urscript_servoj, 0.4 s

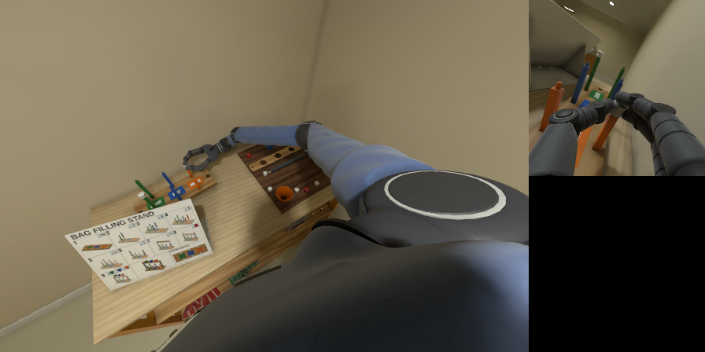R joints 57 31 -82 60 -27 62 105, 869 -14 139, -10 99 -6, 92 11 38, 6, tips 0 -16 175, 15 7 177, -15 18 178. Torso joints 921. Base. Head -31 53. Camera 122 -45 868, 51 -31 -80, -52 -85 0
servoj([0.9970, 0.5391, -1.4340, 1.0508, -0.4720, 1.0752, 1.8241])
rq_move(246)
set_thumb([0.000, -0.016, 0.175])
set_index([0.015, 0.007, 0.177])
set_middle([-0.015, 0.018, 0.178])
set_torso([0.921])
set_base([0.000, 0.000, 0.0000])
set_head([-0.5484, 0.9227])

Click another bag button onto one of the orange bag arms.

servoj([0.9948, 0.5315, -1.4376, 1.0348, -0.4708, 1.0849, 1.8184])
rq_move(255)
set_thumb([0.000, 0.000, 0.168])
set_index([0.015, 0.003, 0.175])
set_middle([-0.015, -0.003, 0.169])
set_base([0.000, 0.000, -0.0003])
